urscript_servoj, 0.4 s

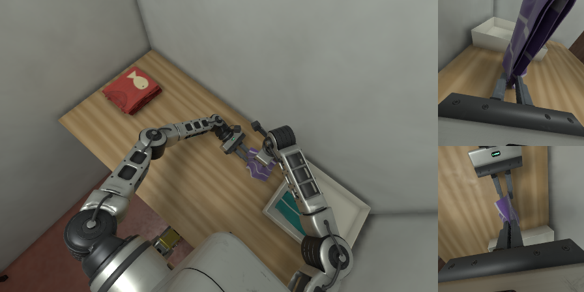R joints 88 1 -85 61 -99 90 -30, 531 32 968, 10 0 -99, 99 -1 10, 4. L joints 61 27 -89 44 -20 65 -111, 539 77 837, 0 -94 -34, -100 0 0, 20. Torso joints 417. Base. Camera 224 61 1653, 31 16 -94, 63 -77 8
servoj([1.5312, 0.0153, -1.4822, 1.0613, -1.7361, 1.5734, -0.5258]) # right
rq_move(247) # right
servoj([1.0707, 0.4665, -1.5534, 0.7657, -0.3514, 1.1290, -1.9346]) # left
rq_move(208) # left
set_torso([0.417])
set_base([0.000, 0.000, 0.0000])

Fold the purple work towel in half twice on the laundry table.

servoj([1.5312, 0.0154, -1.4820, 1.0611, -1.7357, 1.5736, -0.5276]) # right
rq_move(255) # right
servoj([1.0755, 0.4478, -1.5504, 0.7187, -0.3509, 1.1584, -1.9386]) # left
rq_move(212) # left
